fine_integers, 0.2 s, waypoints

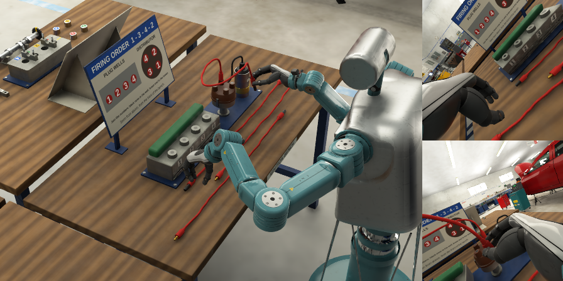R 590 -169 995, 74 59 -32, 65 -75 12, 11, tips 15 33 124, 23 60 126, 5 59 125. L 523 358 945, 0 8 -100, -100 2 1, 28, tips 15 -26 124, 23 -68 126, 6 -68 126. Base. Camera -284 1660 2339, 39 -67 -63, -87 -50 -1
59012,-16902,99530,-21376,-9105,-16110,1137,1520,3291,12450,2333,5965,12585,544,5891,12485,52339,35798,94516,-21603,22032,948,2752,1546,-2570,12440,2323,-6812,12589,611,-6832,12555,0,0,0

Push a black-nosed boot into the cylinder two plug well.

59013,-16897,99536,-21375,-9098,-16105,0,1872,6024,11340,2106,4528,12062,507,4365,11651,52336,35809,94505,-21608,22026,938,2765,1533,-2580,12439,2302,-6771,12583,609,-6831,12551,0,584,0
